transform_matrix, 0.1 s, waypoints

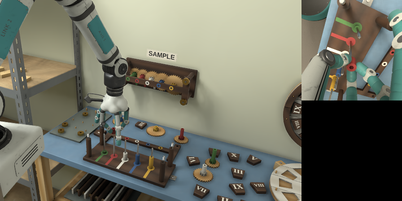R 444 -232 139, -1 1 -100, 69 -73 -2, 11, tips 0 -14 146, 89 -29 145, 8 11 146, -8 11 146, -89 -29 145. Base. Camera -422 -462 688, 90 10 -43, 14 -99 6
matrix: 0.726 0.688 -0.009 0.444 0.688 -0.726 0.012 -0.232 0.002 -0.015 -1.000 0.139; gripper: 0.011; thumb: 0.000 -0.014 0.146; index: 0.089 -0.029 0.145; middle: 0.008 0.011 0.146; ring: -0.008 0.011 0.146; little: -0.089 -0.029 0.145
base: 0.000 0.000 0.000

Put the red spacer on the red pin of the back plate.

matrix: 0.726 0.688 -0.010 0.442 0.688 -0.726 0.005 -0.236 -0.004 -0.011 -1.000 0.133; gripper: 0.000; thumb: 0.000 -0.005 0.141; index: 0.089 -0.028 0.145; middle: 0.003 0.004 0.142; ring: -0.004 0.003 0.141; little: -0.090 -0.029 0.145
